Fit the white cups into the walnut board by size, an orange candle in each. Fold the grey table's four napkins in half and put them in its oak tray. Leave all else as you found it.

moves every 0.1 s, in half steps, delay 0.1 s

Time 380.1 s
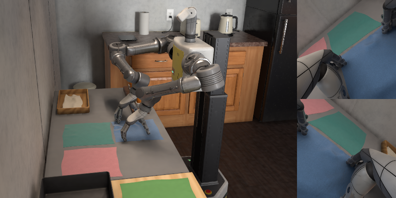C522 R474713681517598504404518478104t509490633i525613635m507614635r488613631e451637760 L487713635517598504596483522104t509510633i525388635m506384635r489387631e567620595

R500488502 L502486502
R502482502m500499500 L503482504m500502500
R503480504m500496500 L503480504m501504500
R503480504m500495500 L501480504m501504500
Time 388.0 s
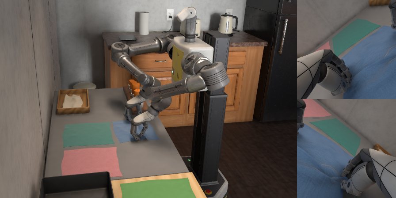C522 R480716684498600500403498477007t517539633i525559635m507564635r489557631e455636753 L491716636499600500597501523000t518453630i524439634m506443634r489442631e572618595

Lt498511504
Rt499497501
hold
Rt499497501 Lm500499501
Li500498501
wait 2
R504504501 L502500502
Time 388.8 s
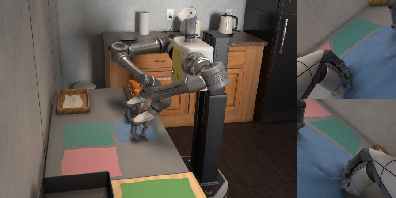C522 R480716684498600500403498477006t517539633i525559635m507564635r489556631e455636753 L491716636499600500597501523001t518457632i524438634m506442634r489443631e573618595

R504502501r500499500 L502496502
R504500501 L502488502r500501500
R504498501 L502480502
R504496501m500499500 L500476502i500499501m500493501r500491500
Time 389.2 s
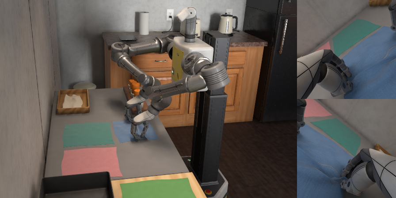C522 R480715684499600500403499477006t517539634i525558635m507564635r489555631e455636753 L491714636500600500597500523008t516463634i524436635m506442635r489443631e573617595

L501476504t499504501i500496501m500490501r500492499
L501476504t499507500i500492500m500488500r500487500
Ri500506501m500501500r500510500 L502478502m500492500r500490500
Rt499497500i500509501m500505500r500512500 L500482500
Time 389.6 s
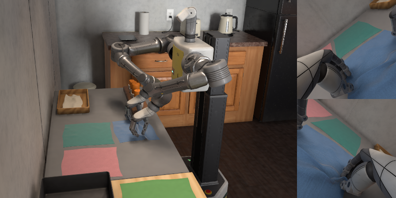C522 R480715684499600500403499477008t516536634i525558635m507563635r489555631e455636753 L491710637500600500597500523019t516467635i524432635m506432635r489435631e575614596

Rt499494500i500512500m500508500r500515500 L500488502
Rt499493500i500509500m500508500r500510500
hold
hold
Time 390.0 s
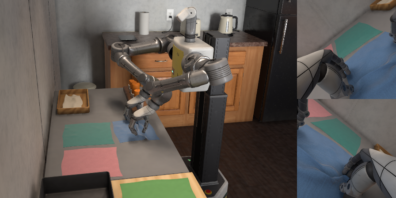C522 R480715684499600500403499477023t515531634i525570635m507570635r489571631e455636753 L491708636499600500597500523026t515470634i524428635m506428635r489427631e576613597

L502498502
Rt501503500i500498500m500498500r500498500 Lt500502500i500498500m500498500r500498500
Rt501506500i500495500m500495500r500495500 Lt499506500i500495500m500494500r500495500
Ri500495500 L503498504
Rt501504500i500494500m500495500r500495500
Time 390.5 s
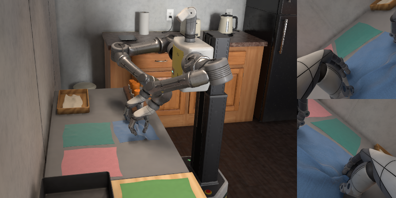C522 R480715684499600500403499477020t516533634i525569636m507569635r489570631e455636753 L491708636499600500597500523033t515474634i524424635m506424635r489424631e576613597

Rt501504500i500494500m500495500r500495500
Ri500494500m500495500r500495500
Rt501504500i500494500m500495500r500495500
Rt501504500i500494500m500495500r500495500
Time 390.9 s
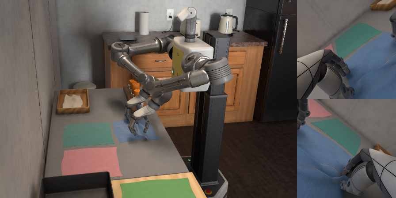C522 R480715684499600500403499477009t516538634i525562636m507563635r489564631e455636753 L491708636499600500597500523038t514476634i524423635m506422635r489422631e576613597

Ri500494500m500495500r500495500
Rt501504500i500494499m500495500r500495500
Rt501505500i500493499m500494500r500495500
Rm500494500r500495500
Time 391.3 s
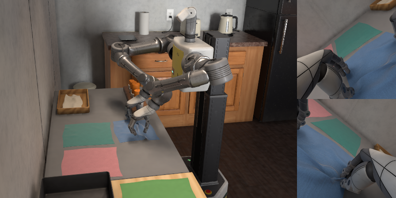C522 R480715684499600500403499477002t517540635i526556636m507558636r489557632e455636753 L491708636499600500597500523038t514476634i524423635m506422635r489422631e576613597

Rt500502500m500493499r500495500
Rt502518494i497490496m499493496
Rt504534485i494482492m499488493
Rt506545476i492477488m498485491
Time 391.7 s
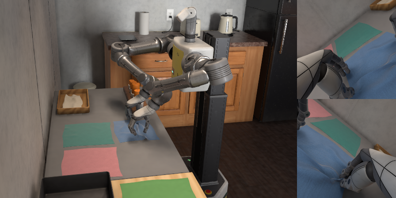C522 R480715684499600500403499477000t517539636i526554636m507556637r489552632e455635753 L491708636499600500597500523038t514476634i524423635m506422635r489422631e576613597

Rt506544477
Rt506544477 L503498504
Rt506544477i492477488 L503498506
R500500502t506544477 L505498505
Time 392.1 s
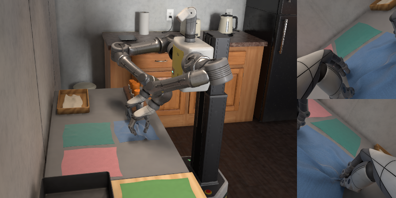C522 R480715684499600500403499477000t517540635i526554636m510557637r489552632e455635753 L491708637499600500597500523038t514476634i524423635m506422635r489422631e576613597

Rt506544477 L507496507
Rt506544477 L507496507
Rt506544477 L505496507
Rt506544477 L505498507
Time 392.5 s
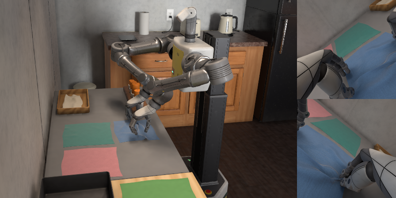C522 R480715684499600500403499477000t517540635i526554636m510557637r489552632e455635753 L492708637499600500597500523038t514476634i524423635m506422635r489422631e576612597

Rt506544477 L507498505
Rt506544477i492476488 L507498505
Rt506544477 L505498505
Rt506544476 L503498506
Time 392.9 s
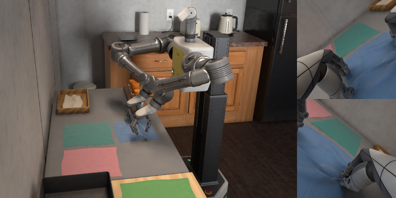C522 R480715684499600500403499477000t517540635i526554636m510557637r489552632e455635753 L493707638499600500597500523038t514476634i524423635m506422635r489422631e577612597

Rt506545476m495484491 L503498504
Rt506545476
Rt506545476
Rt506545476
Rt506545476
Rt506545476 Lt500502500i500498500m500499500r500498500
Rt506545476 L500500502t500503500i500497500m500497500r500497500
Rt506545476 L498502502r500497500
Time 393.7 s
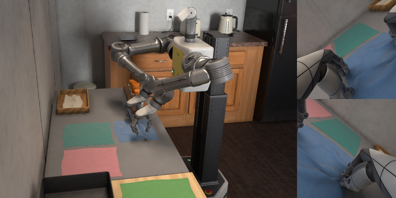C522 R480715684499600500403499477000t517540635i526554636m510557637r489552632e455635753 L494707638499600500597500523039t514477634i524422635m506422635r489421631e577612597

Rt506545476 L496506501498500502500
Rt506545476 L496510499
Rt506545476 L496514499
Rt506545476 L496514501498500502500
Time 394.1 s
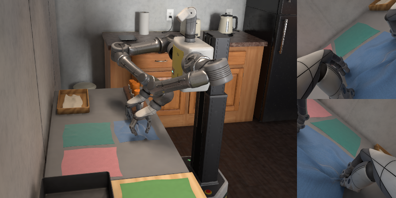C522 R480715684499600500403499477000t517540635i526554636m510557637r489552632e455635753 L493709638498600500597501523043t514479634i524420635m506419636r489419631e576613597

Rt506545476 L498514500
Rt506545476 L500514502
Rt506545476 L500512502
Rt506545476 L500508502
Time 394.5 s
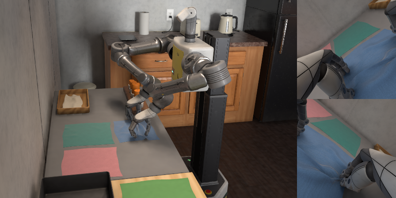C522 R480715684499600500403499477000t517540635i526554636m510557637r489552632e455635753 L492712638498600499597503523043t514479634i524420635m506419636r489419631e574616596

Rt506545476
Rt506545476
Rt506545476
Rt506545476
Rt506545476
Rt506545476 L500500502
Rt506545476 L500504502
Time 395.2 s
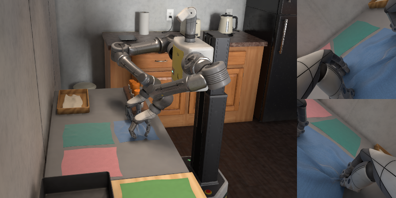C522 R480715684499600500403499477000t517540635i526554636m510557637r489552632e455635753 L492714638498600499597503523043t514479634i524420635m506419636r489419631e574617596

Rt506545476 L502508502
Rt506545476 L502508502
Rt506545476 L500506502
Rt506545476 L501504504
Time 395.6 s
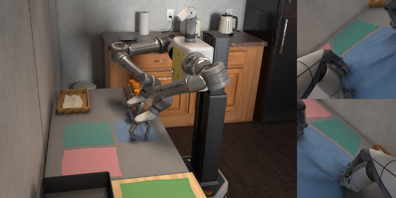C522 R480715684499600500403499477000t517540635i526554636m510557637r489552632e455635753 L492715638498600499597502523043t514479634i524420635m506419636r489419631e573618595

Rt506545476 L501506504
Rt506545476
Rt506545476
Rt506545476
Rt506545476 Lt500499501m500502500r500501500
Rt506545476 Lt501495501i500504501m500506500r500505500
Rt506545476 Lt501492500i500508500m500509500r500508500
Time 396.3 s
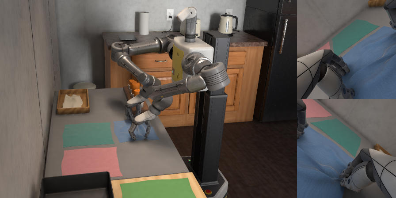C522 R480715684499600500403499477000t517540635i526554636m510557637r489552632e455635753 L492715638498600499597502523043t514479634i524420635m506420635r489419631e573618595

Rt506545476 Lt501493500i500510500m500505500
Rt506545476 L500506502500500502500i500505500m500505500r500505500
R500500502t506545476 Li500503500r500504500
Rt506545476 Lt501493500m500503500
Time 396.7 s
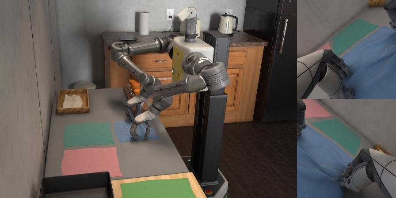C522 R480715684499600500403499477000t517540635i526554636m510557637r489552632e455635753 L492715638499600499597501523033t514477635i524429635m506427636r489427631e573618595

Rt506545476 Lt501492500
Rt506545476
Rt506545476 Lt501488498i500505499m500503499r500503500
Rt506545476 Lt503475493i499512497m500507498r500506500
Rt506545476 Lt502491499i500499500m500499500r500499500
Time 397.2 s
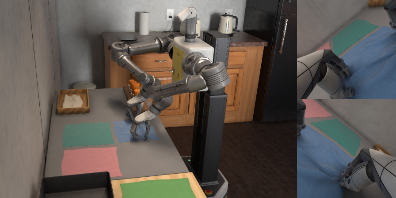C522 R480715684499600500403499477000t517540635i526554636m510557637r489552632e455635753 L492715638499600500597501523030t514477635i524430635m506430635r489430631e573618595

Rt506545476 Lt501494499m500497501
Rt506545476 Lt499503502
Rt506545476 Lt499504501i501496501m500497501
Rt506545476 Lm500497501
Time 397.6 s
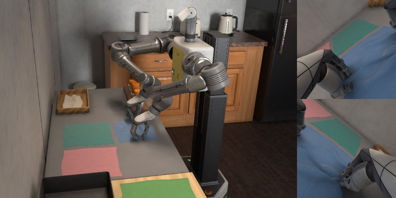C522 R480715684499600500403499477000t517540635i526554636m510557637r489552632e455635753 L492716638498600499597502523015t516464633i524433635m506432635r489430631e573618595

Rt506545476 Lt499505502m500497501
Rt506545476 Lt499506502
Rt506545476 Lt499507502i500498501m500497501
Rt506545476 Lt499508501
Rt506545476 Lt498509501i500501500
Rt506545476
Rt506545476 Lt498509502
Rt506545476 Lt498509502
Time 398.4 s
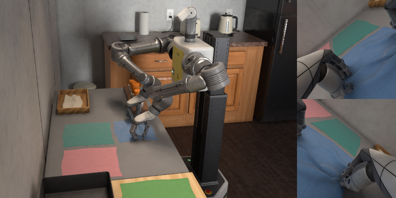C522 R480715684499600500403499477000t517540635i526554636m510557637r489552632e455635753 L492715638498600499597502523019t516466634i525430636m506430635r489430631e573618595

Rt506545476 Lt498510502
Rt506545476 Lt498512502i500498500m500497500r500499500
Rt506545476 L505504503t497517501i500495500m501493500r500495500
Rt506545476 Lt496522501i500491500m501489500r500492500
Rt506545476 Lt496527500i500490500m500488500r500490500
Rt506545476 L507504503t495529499i500489500m500491500r500489500
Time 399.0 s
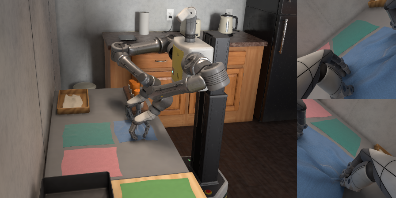C522 R480715684499600500403499477000t517540635i526554636m510557637r489552632e455635753 L492715638498600500597502523035t515473634i525424636m507421635r489423631e573618595

Rt506545476 L507504503498500502500t495530498i500489500m499492500r500489500
Rt506545476 L507502503t496526497i500492500m500494500r500492500
Rt506545476 L507502503t497520497r500495500
Rt506545476 Lt500497501i500505500m500503500r500501500
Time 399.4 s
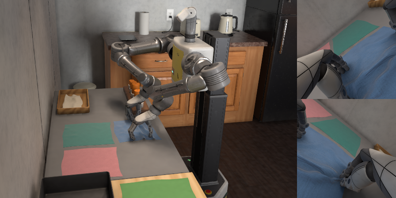C522 R480715684499600500403499477000t517540635i526554636m510557637r489552632e455635753 L492716638497600499597503523075t510503632i525412636m507411635r489411631e573618595

Rt506545476 Lt502472502i499513499m500508499r500506500
Rt506545476 L502500502t503456498i498521496m499513498r500509500
Rt506545476 L502500502500500502500t504450493i498521495m499513497
Rt506545476 Lt500497500i501486501m500492501r500494500
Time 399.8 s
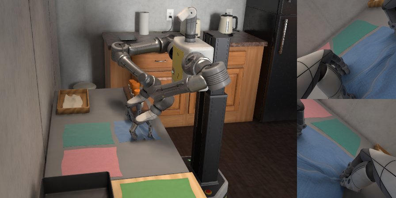C522 R480715684499600500403499477000t517540635i526553636m510557637r489552632e455635753 L493715638497600499597503523053t512491634i524424634m507418634r489416631e574618595

Rt506545476 L500500502t497519502
Rt506545476 L503496504498500502500
Rt506545476 L507498503t497519501
Rt506545476 L507500503t498515500
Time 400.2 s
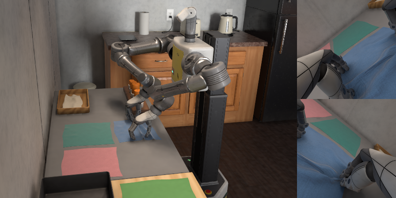C522 R480715684499600500403499477000t517540635i526554636m510557637r489552632e455635753 L493715638496600499597504523054t513481633i525411635m506411635r489410631e574618595

Rt506545476 Lt498513500
Rt506545476
Rt506545476 L504500501500500502500t499508500
Rt506545476
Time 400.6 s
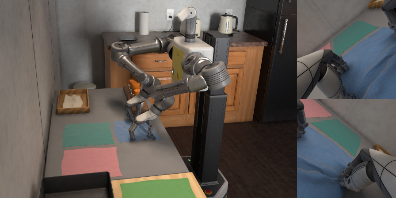C522 R480715684499600500403499477000t517540635i526554636m510557637r489552632e455635753 L493715638496600499597504523063t512490634i525411635m506411635r489410631e574617596

Rt506545476
Rt506545476 Lt499504500
Rt506545476
Rt506545476 L505502503t500501500i500502500m500502500r500502500
Rt506545476 Lt501495500i500505500m500505500r500505500
Rt506545476 L507502505t501491500i500509500m500508500r500508500
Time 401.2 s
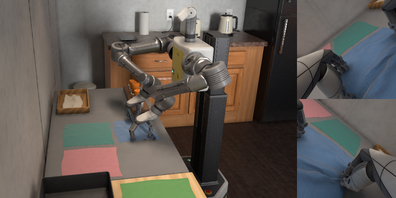C522 R480715684499600500403499477000t517540635i526554636m510557637r489552632e455635753 L493715638495600499597505523062t512490634i525412635m506412635r489411631e574617596

Rt506545476 L509502504500500500500t502489500i500505500m500505500r500505500
Rt506545476 L507502505500500498500t502489500i500505500m500505500r500505500
Rt506545476 L505504503t500496500m500501500r500506500
Rt506545476 L505504503t501484498i499510499m500505499r500506500
